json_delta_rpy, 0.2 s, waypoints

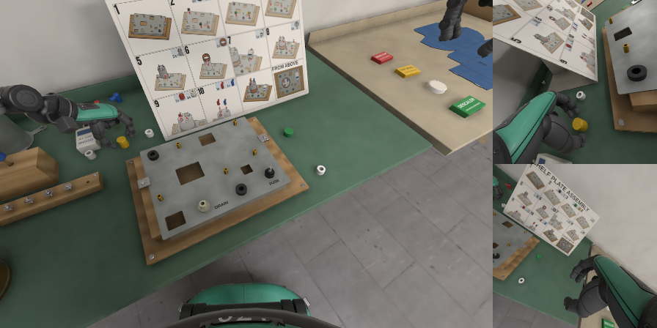R 436 -324 339, -1 -3 -100, 94 34 -2, 36, tips 15 21 125, 24 72 125, 7 72 125, -10 40 66, -21 39 59. L 549 337 28, 0 0 -100, -81 58 0, 38, tips 15 -20 124, 24 -74 126, 6 -74 125, -10 -40 66, -21 -39 59. Base. Head -2 47. Camera 138 -3 471, 57 -2 -82, -4 -100 0

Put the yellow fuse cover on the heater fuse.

{"right": {"position": {"x": 0.0, "y": 0.1, "z": -0.1}, "thumb": {"thumb_x": 0.1, "thumb_y": 0.1, "thumb_z": 0.0}, "index": {"index_x": -0.1, "index_y": 0.2, "index_z": 0.2}, "middle": {"middle_x": 0.0, "middle_y": 0.1, "middle_z": 0.0}, "ring": {"ring_x": -0.1, "ring_y": -0.1, "ring_z": 0.0}, "little": {"little_x": 0.6, "little_y": 0.1, "little_z": -0.5}}, "left": {"position": {"x": -0.1, "y": 0.1, "z": -0.2}, "grip": 0.29, "thumb": {"thumb_x": 0.0, "thumb_y": -4.9, "thumb_z": 0.0}, "index": {"index_x": -0.6, "index_y": 6.3, "index_z": 0.0}, "middle": {"middle_x": 0.0, "middle_y": 5.2, "middle_z": 0.0}, "ring": {"ring_x": -0.1, "ring_y": -0.1, "ring_z": -0.7}, "little": {"little_x": 0.6, "little_y": 0.1, "little_z": -0.2}}, "base": {"forward": 0.0, "left": -0.2, "turn_left": 0.0}}
